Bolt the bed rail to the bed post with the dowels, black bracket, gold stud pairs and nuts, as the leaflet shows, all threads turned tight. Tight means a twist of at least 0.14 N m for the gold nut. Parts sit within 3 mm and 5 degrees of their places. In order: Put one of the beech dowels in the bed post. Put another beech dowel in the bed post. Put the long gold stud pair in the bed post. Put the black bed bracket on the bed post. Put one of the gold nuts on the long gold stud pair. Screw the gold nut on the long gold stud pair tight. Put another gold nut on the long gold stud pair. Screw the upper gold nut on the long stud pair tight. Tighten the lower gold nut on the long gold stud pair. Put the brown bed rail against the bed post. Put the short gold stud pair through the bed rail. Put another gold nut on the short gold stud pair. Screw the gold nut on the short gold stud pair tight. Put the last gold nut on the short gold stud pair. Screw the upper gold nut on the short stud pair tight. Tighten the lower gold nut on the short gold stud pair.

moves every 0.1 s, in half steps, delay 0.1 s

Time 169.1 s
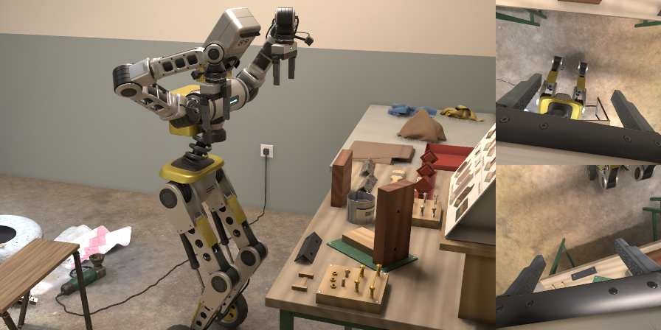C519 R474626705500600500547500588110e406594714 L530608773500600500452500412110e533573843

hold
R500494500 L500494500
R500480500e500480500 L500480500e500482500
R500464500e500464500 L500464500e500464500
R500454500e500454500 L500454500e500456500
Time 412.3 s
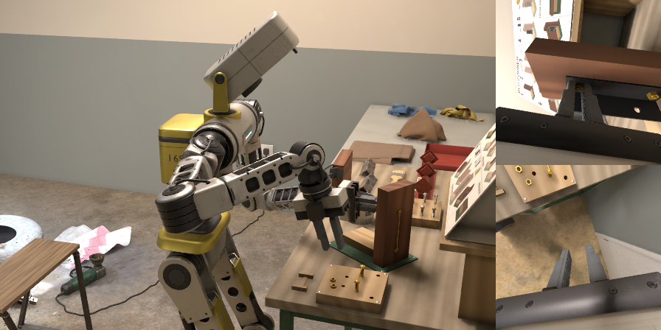C519 R545655553530595493585470456024e464622532 L594669644587494451511599508012e503694724

hold
L502500500502500498500
L504498502517500477500
L504496502534500449500
L502498500538500446500
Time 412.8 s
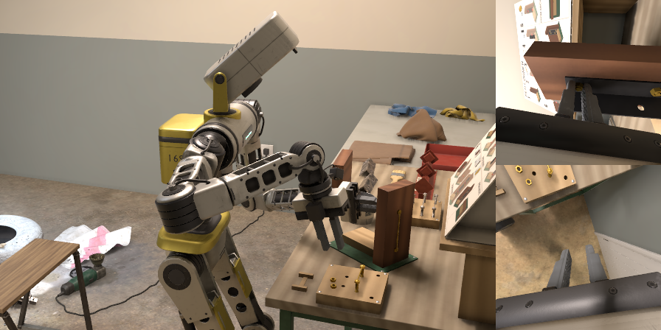C519 R545655553530595493585470456024e464622532 L594669644586488450523596516012e503694725

L502500500523500471500
L502498500496500506510
L500498500468498543506
L498502498453500568500
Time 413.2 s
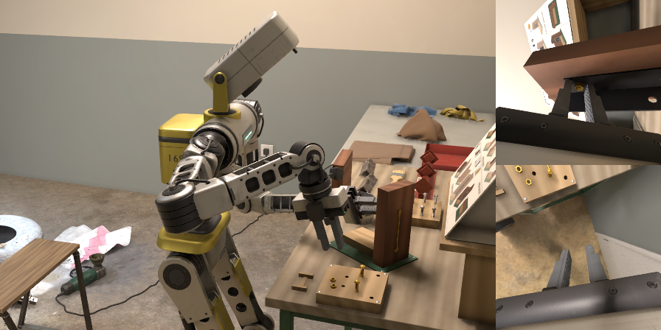C519 R545655553530595493585470456024e464622532 L594669644584482449533591524022e498695722

L496502494447500576500
L498502496447500578500
L502502500447500578500
L504502502457502562500
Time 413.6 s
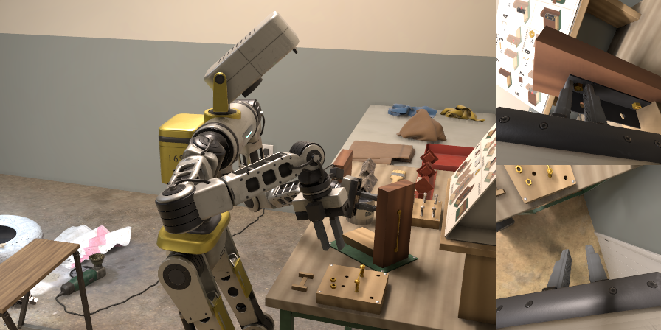C519 R545655553530595493585470456024e464622532 L594669644586511450479596485018e506694723

L504502500477502533500
L502500500494500510489
hold
hold
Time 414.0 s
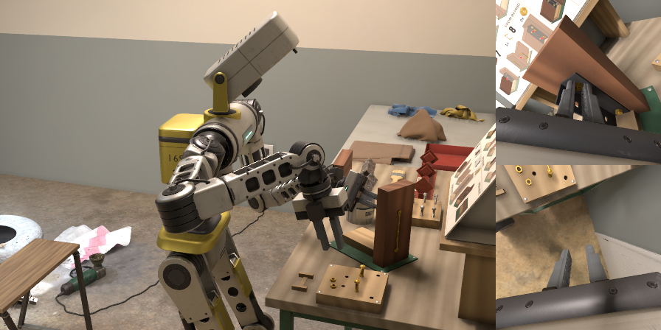C519 R545655553530595493585470456024e464622532 L594669644582522447458586471012e510694721

hold
L502500500511500484500
L502500500530500455500
L502500500538500446500
L502500500523502469500
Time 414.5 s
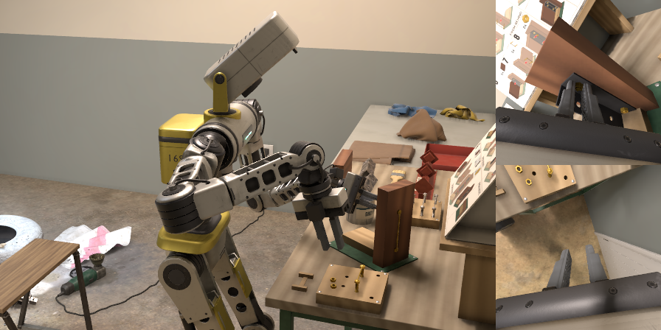C519 R545655553530595493585470456024e464622532 L594669644585514450472594480012e508694722

L502500500508502492500
hold
L502500498500500500500
hold
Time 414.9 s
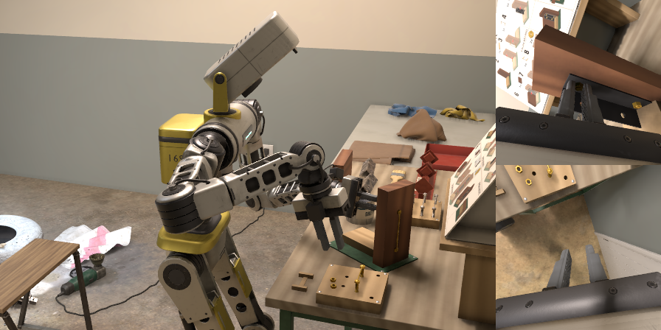C519 R545655553530595493585470456024e464622532 L594669644586508450485598490012e507694724

hold
L504500500521500469500
L504498502543500436500
L504498502553500424500
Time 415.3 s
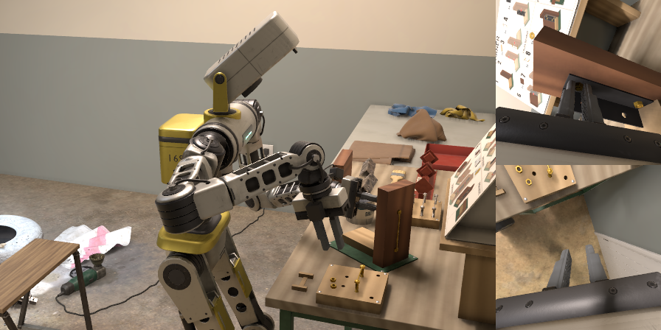C519 R545655553530595493585470456024e464622532 L594669644587503451494600496012e506694724

L504496500549500430500e444508464
L502500500532500455500
L502500500511498486510
L502498500483498525506
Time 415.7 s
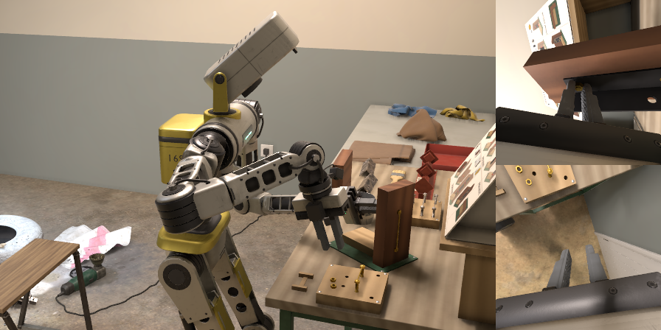C519 R545655553530595493585470456024e464622532 L594669644582479447540588527012e496695719

L502502498458500560500
L498502496449500576500
L494502494447500578500
L498502496447502576500
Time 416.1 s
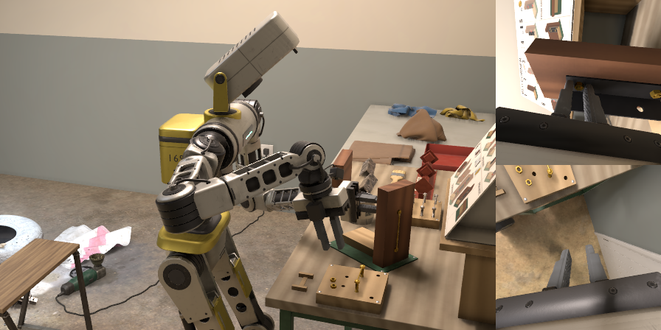C519 R545655553530595493585470456024e464622532 L595669644587496451507600505018e503694724

L506502502449502574500
L506502502466500549500
L502500498487500519489
hold
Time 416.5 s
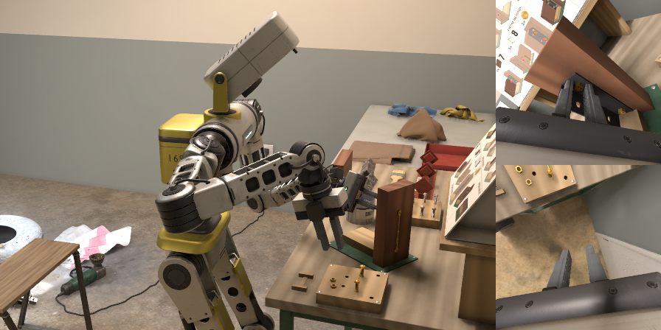C519 R545655553530595493585470456024e464622532 L595669644583521448460587472018e509694720

hold
hold
L502500500504500496500
L502500500519500471500
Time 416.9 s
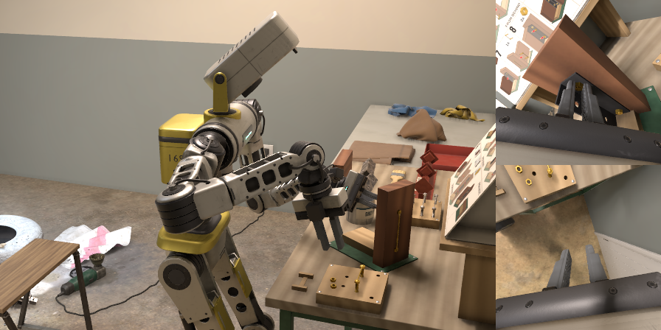C519 R545655553530595493585470456024e464622532 L594669644582521448459586471012e509694720

L504500500540500442500
L504498500549500430500
L504498500551502430500
L502500500534502453500
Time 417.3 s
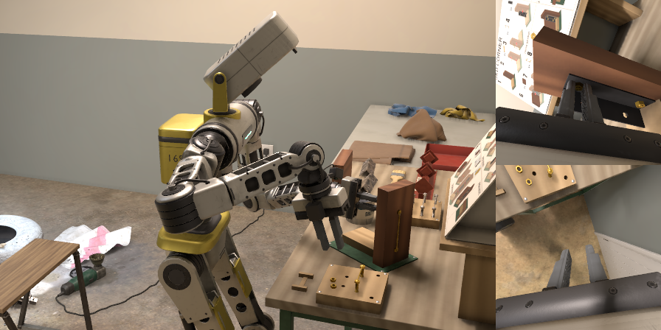C519 R545655553530595493585470456024e464622532 L594669644587502451496600497012e505694723

L502500500515500479500
hold
hold
L504498500521500471500
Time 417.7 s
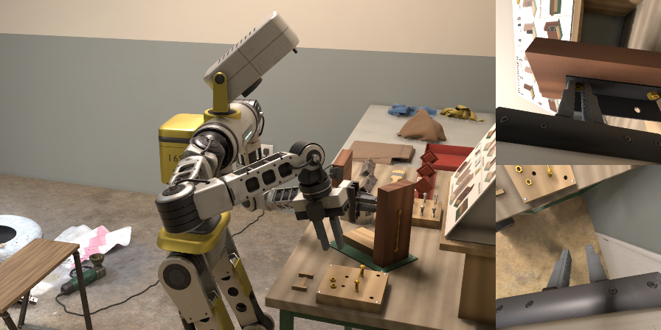C519 R545655553530595493585470456024e464622532 L594669644587494451511599508012e503694724

L504496500540500440500
L502498500538500446500
L502500498521500475510
L502498498493500512506
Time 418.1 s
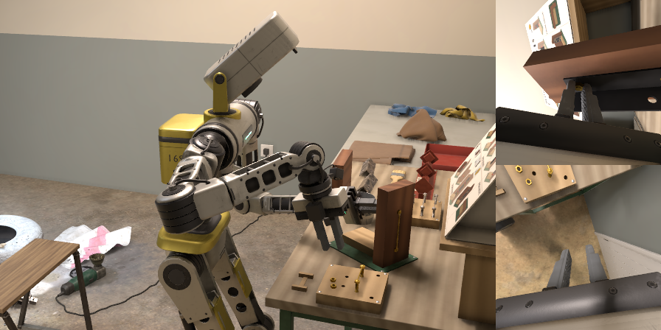C519 R545655553530595493585470456024e464622532 L594669644583479448539588528012e497695720

L500500498466498547500
L498502496451500570500
L496502494447500578500
L498502496447502578500
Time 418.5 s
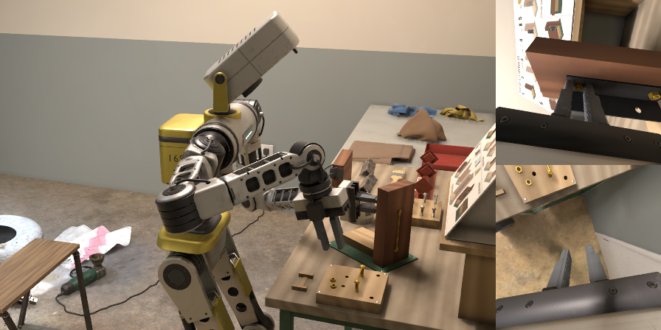C519 R545655553530595493585470456024e464622532 L594669644587497451505600502018e503694724

L502502500447502576500e525498475
L504500500460500558500
L504500500483500527489
L504500500496500506500
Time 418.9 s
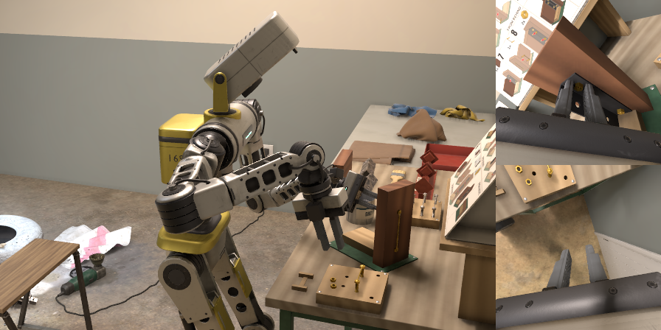C519 R545655553530595493585470456024e464622532 L594669644582521447459587471016e508694720

hold
hold
hold
L504500500515500477500
L504500500536500448500
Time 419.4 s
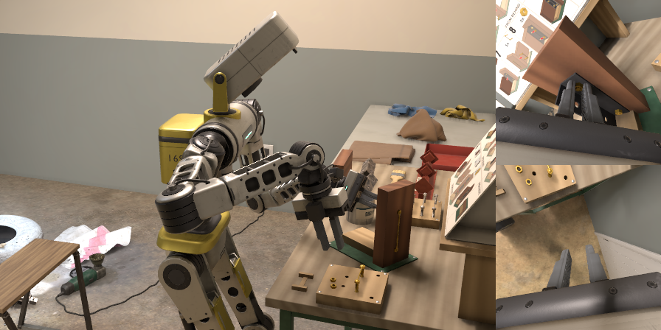C519 R545655553530595493585470456024e464622532 L594669644582521447459587471012e509694720

L504500500538500446500
L504500500521500471500
L504500500508500490500
hold
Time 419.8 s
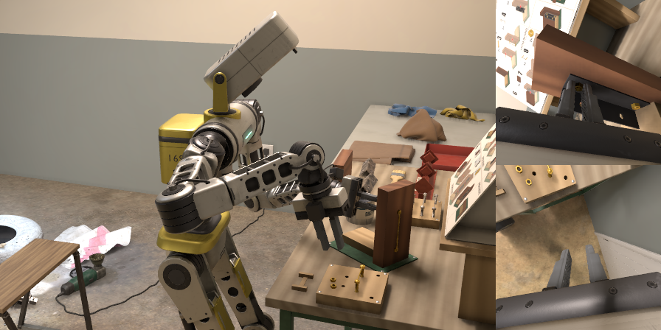C519 R545655553530595493585470456024e464622532 L594669644586508450484598488012e506694723

hold
L504500500517500477500
L506500502538500446500
L506498502551500426500
L506496502555498422500
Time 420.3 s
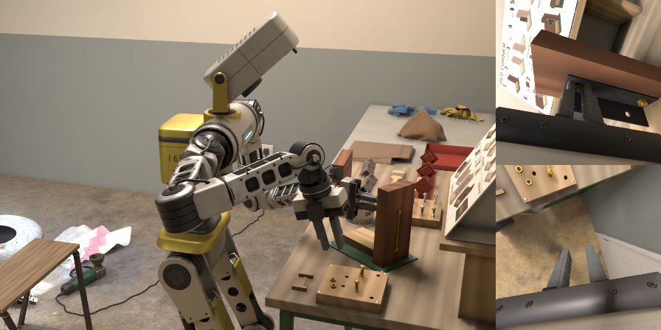C519 R545655553530595493585470456024e464622532 L594669644587499451501600500012e504694724

L504498500545498438500
L504500500525498469500
L504498500498498504510
L502498500472500539506
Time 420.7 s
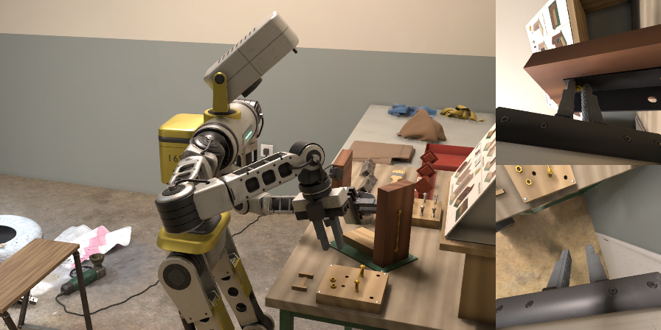C519 R545655553530595493585470456024e464622532 L594669644583479448539588528012e496695720

L500502496455500564500
L496502494449500576500
L496502494449502578500
L502502498447502576500
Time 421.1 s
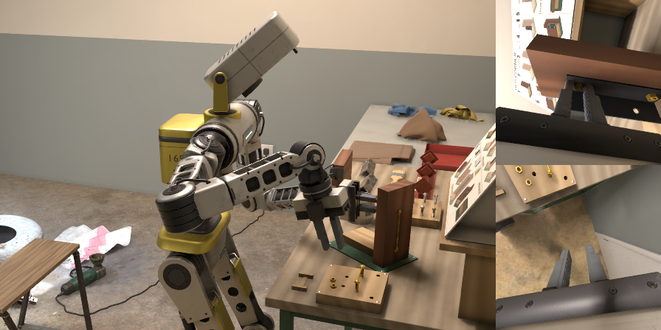C519 R545655553530595493585470456024e464622532 L595669644588500452500600500018e504694724

L506502502457500562500
L504502500477500533500
L502502498494500508489
L502500498500500500500
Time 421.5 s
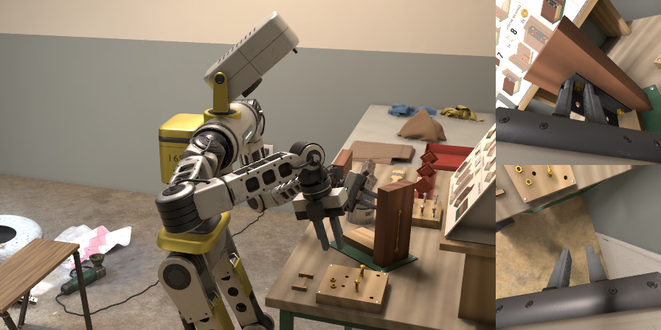C519 R545655553530595493585470456024e464622532 L594669644583521448460587471018e509694721

hold
hold
L504500500511500484500
L504500500530500455500
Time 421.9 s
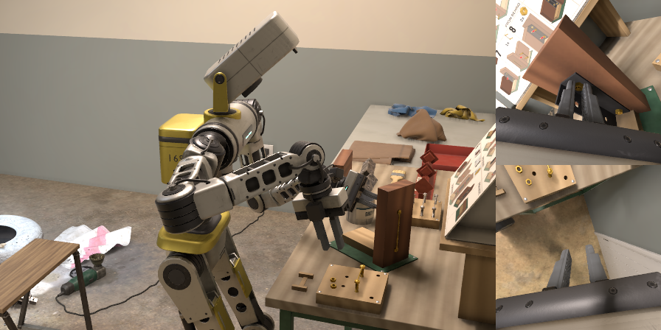C519 R545655553530595493585470456024e464622532 L594669644582522448459586471012e509694720

L504500500547500432500
L506500500555502424500
L506500500547502436500
L508500502527500465500
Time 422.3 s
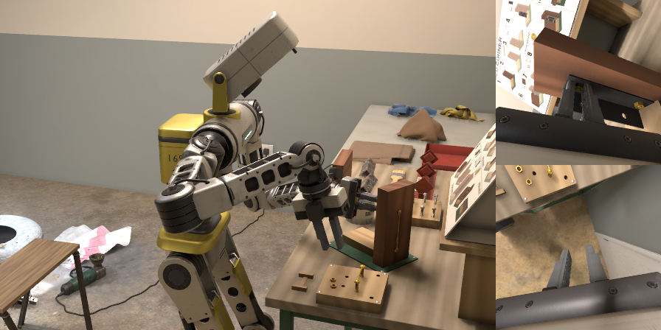C519 R545655553530595493585470456024e464622532 L594669643587501451496600496013e505694724

hold
L510502494
hold
hold
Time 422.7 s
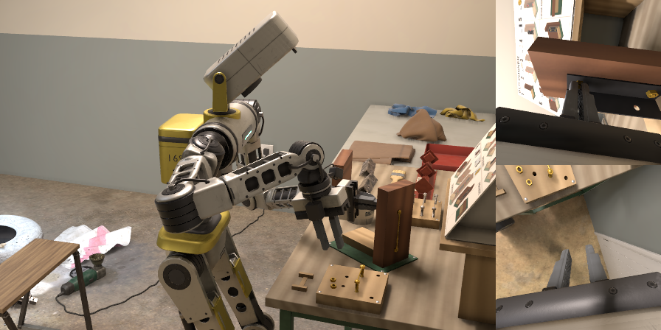C519 R545655553530595493585470456024e464622532 L594669645586494450511599507004e504694726

L502502498500500500500
hold
hold
hold
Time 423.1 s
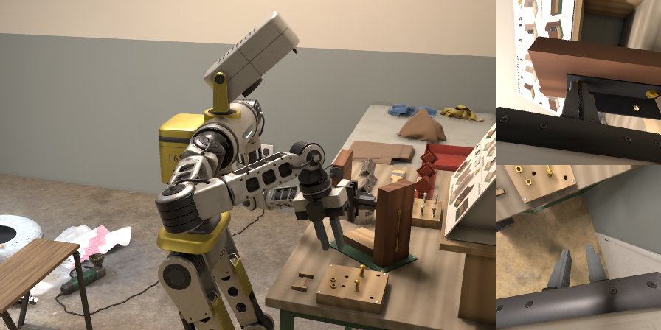C519 R545655553530595493585470456024e464622532 L594669645586494450511599507004e503694726

hold
L500500500500500500500
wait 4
L500502498500500500512
hold
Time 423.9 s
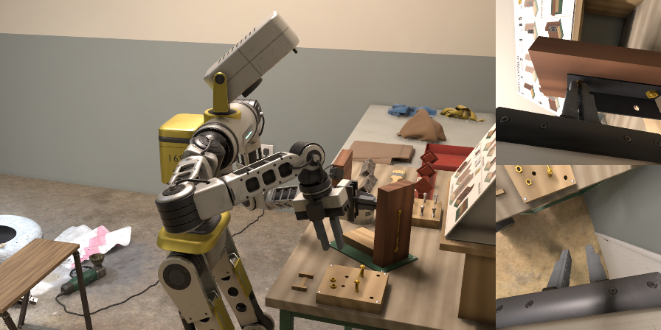C519 R545655553530595493585470456024e464622532 L593669645587494450511599507004e503694726

L502502500
hold
hold
hold
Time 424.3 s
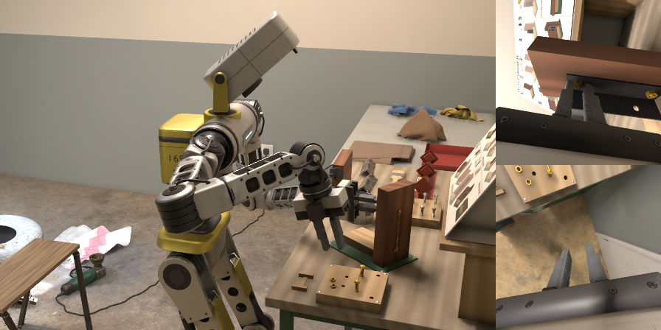C519 R545655553530595493585470456024e464622532 L594669645587494450510599507016e503694726

L502500494485500525503
L504502490468498551500
L506500492459498562500
L506502500460500558500
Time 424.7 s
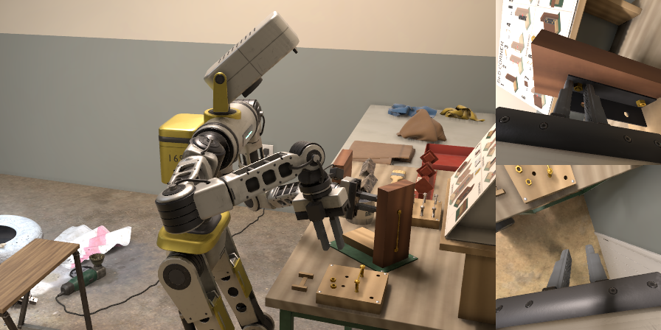C519 R545655553530595493585470456024e464622532 L594669643587507451487599491019e506694724

L506500500476500537500
L506502500491500514488
hold
hold
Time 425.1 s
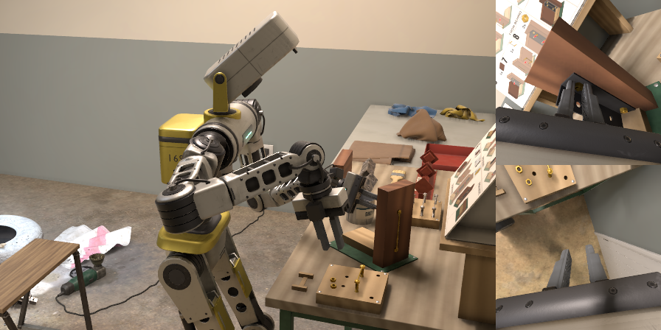C519 R545655553530595493585470456024e464622532 L594669644584518448465591476012e509694722

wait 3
L504502498524500463500
L504502498545500434500
L504502498538500448500
L504502496519502479500
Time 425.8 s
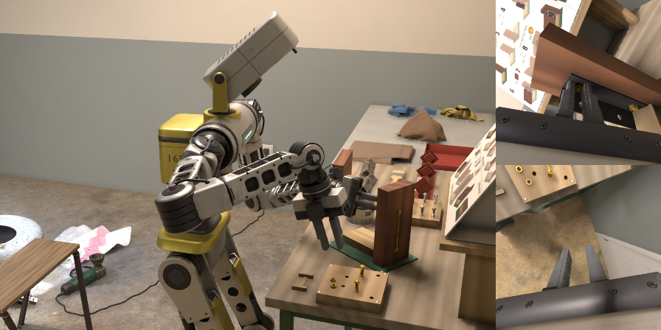C519 R545655553530595493585470456024e464622532 L594669644587506451487599490013e506694723

hold
hold
L500500500500500500500
hold
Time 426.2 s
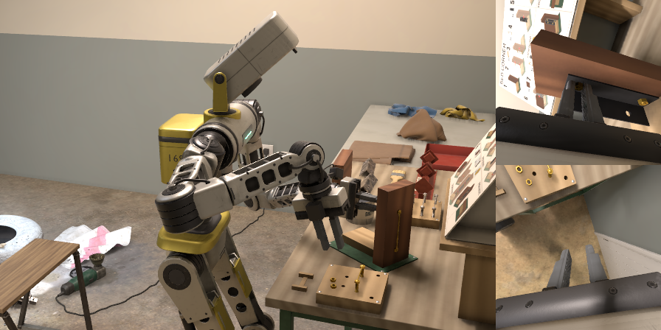C519 R545655553530595493585470456024e464622532 L594669644587503451495600497012e506694725

hold
hold
L502500498500500498510
L502500498500500498506
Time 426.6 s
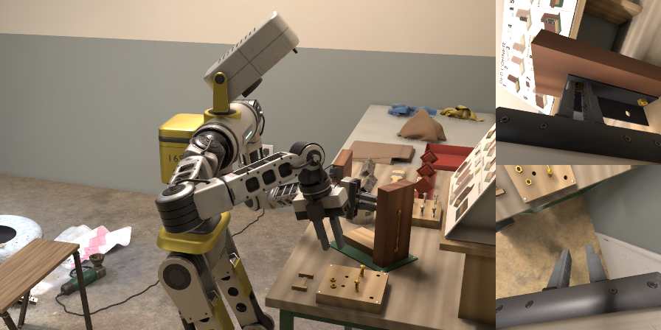C519 R545655553530595493585470456024e464622532 L594669644587503451495600496018e506694725

L500502500
L500500500
hold
L496500502502500500500
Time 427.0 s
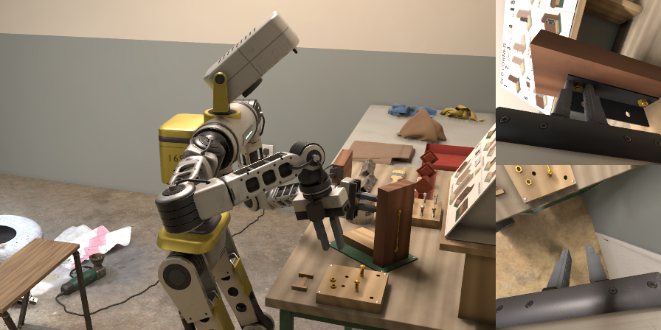C519 R545655553530595493585470456024e464622532 L594669644587502451495600496018e506694724

L492502504504500498500
L478502507
L464500509
L460498508
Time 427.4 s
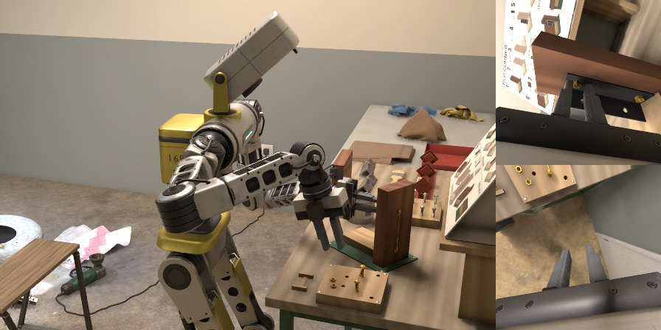C519 R545655553530595493585470456024e464622532 L591669645587502451496600498018e504694726

L466500505
L480500503
hold
hold
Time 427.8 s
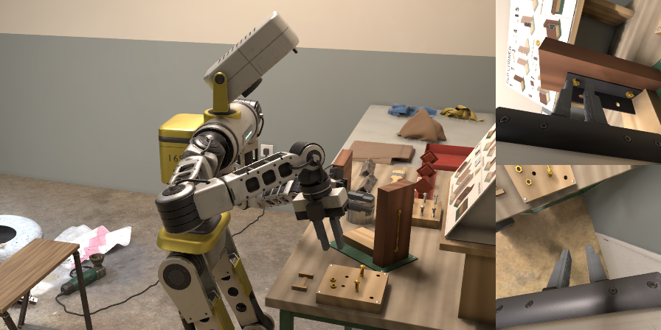C519 R545655553530595493585470456024e464622532 L585669646587502451496600498018e497694727

L504524506496500506497
L509550516493502516497
L509572524486500537500
L509578528478498557500
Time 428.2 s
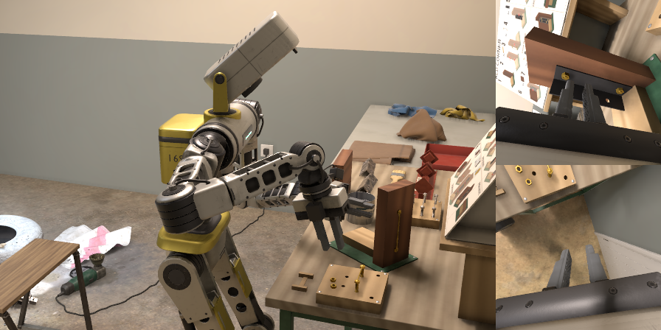C519 R545655553530595493585470456024e464622532 L586676648586508450487599494015e496694729

L507570522475494569500
L505554516475490575500
L500542508475484577500
L500536504477478577500
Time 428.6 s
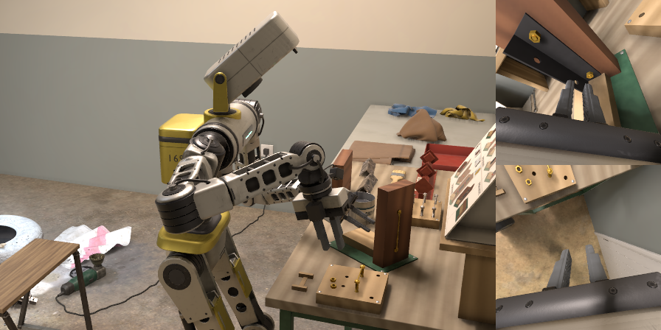C519 R545655553530595493585470456024e464622532 L588690653577541450442577474015e501693732

L502534502481472575500
L504530498485470573500
L509526488491472562500
L515518479494476548500
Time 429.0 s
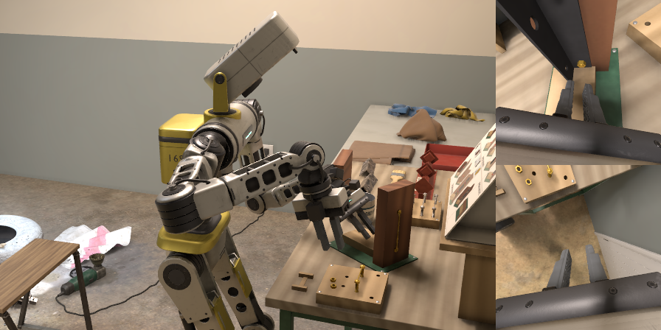C519 R545655553530595493585470456024e464622532 L588697652555570455419533451015e508694719

L517510475497484528500
L513504477
L507500488
hold
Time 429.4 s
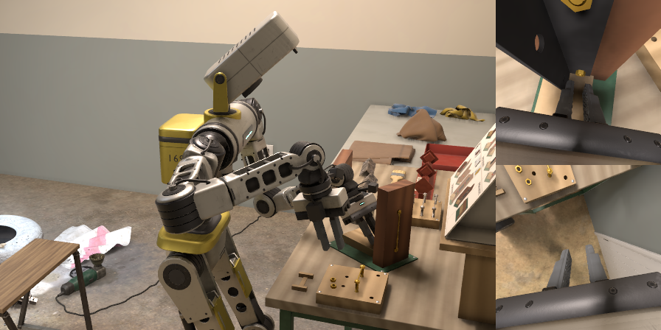C519 R545655553530595493585470456024e464622532 L591699647546578459420517443015e516692707

L502500500
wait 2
Le521496527
Le544488558
Le557480572
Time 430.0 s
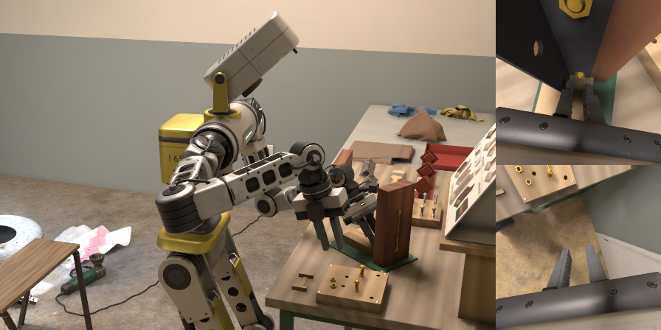C519 R545655553530595493585470456024e464622532 L592699647547578459420518443015e518692709

Le559472572
Le561466566
Le561458560
Le558454554
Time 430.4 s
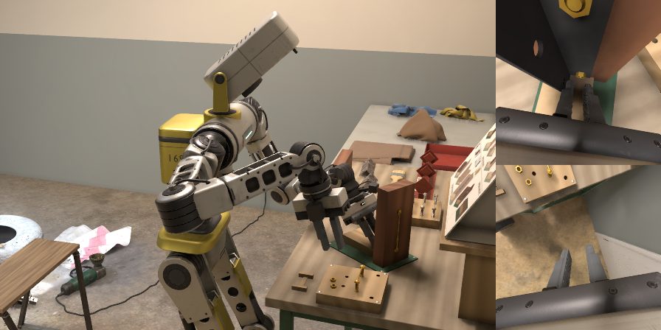C519 R545655553530595493585470456024e464622532 L592699647547578459420518443015e530687724

Le556448548
Le556444542
Le554440536
Le549440530
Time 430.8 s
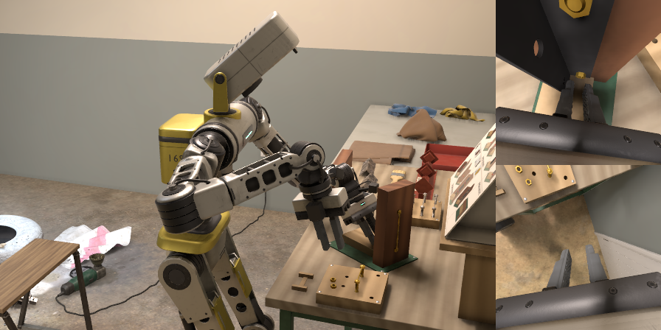C519 R545655553530595493585470456024e464622532 L592699647547578459420518443015e542676735

Le547438524
Le545436518
L500500502e533446513
Le516472505
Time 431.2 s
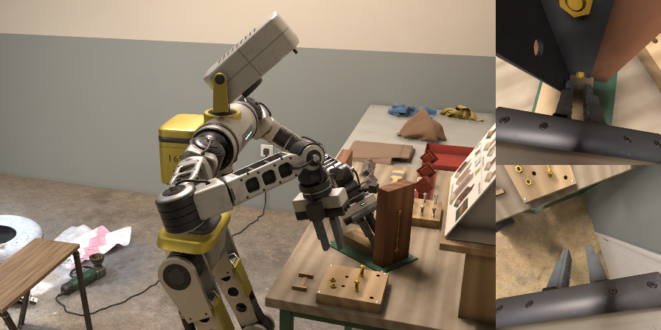C519 R545655553530595493585470456024e464622532 L592699647547578459420518443015e552663740

hold
hold
hold
L504500500509500488500
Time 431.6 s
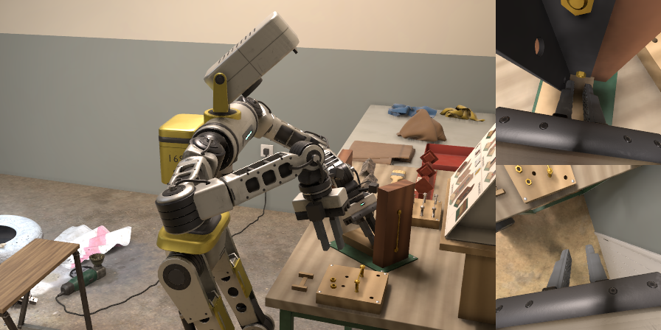C519 R545655553530595493585470456024e464622532 L592699647546578459420517443015e554659741

L506500498519500475500
L508500494528500461500
L512498492532500453500
L514494489526500461500
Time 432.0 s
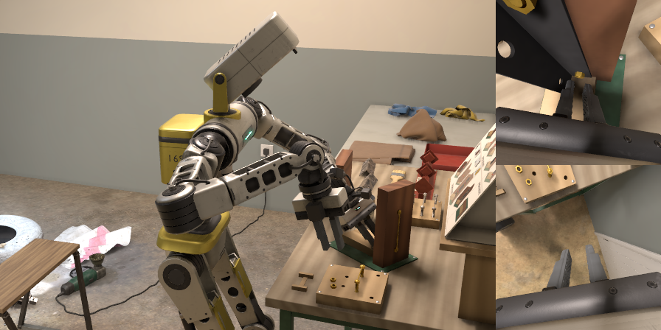C519 R545655553530595493585470456024e464622532 L592700646562573470426542448015e555661736

L512496490515500477500
L510498492508500490500
L510498492502500496500
L508500494
